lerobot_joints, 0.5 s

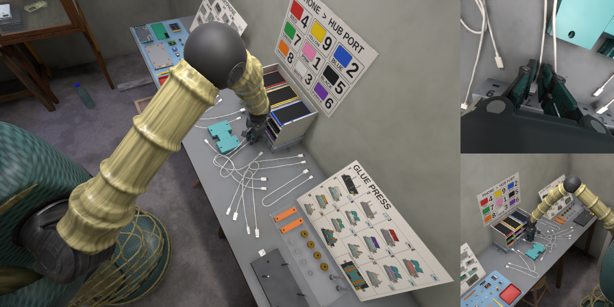R joints 132 7 -3 100 -10 -26 27, 779 -316 34, 8 -4 -100, 42 91 0, 15. Torso joints 653. Base. Camera 191 -501 943, 44 21 -87, 59 -80 10
{"j1.pos": 131.7, "j2.pos": 7.4, "j3.pos": -2.7, "j4.pos": 100.1, "j5.pos": -10.4, "j6.pos": -26.5, "j7.pos": 26.7, "grip.pos": 13, "t1.pos": 652.7, "forward.pos": 0.0, "left.pos": 0.0, "turn_left.pos": 0.0}

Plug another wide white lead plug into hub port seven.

{"j1.pos": 131.4, "j2.pos": 7.6, "j3.pos": -2.7, "j4.pos": 99.4, "j5.pos": -10.4, "j6.pos": -26.9, "j7.pos": 26.5, "grip.pos": 0, "t1.pos": 652.7, "forward.pos": 0.0, "left.pos": 0.0, "turn_left.pos": 0.0}
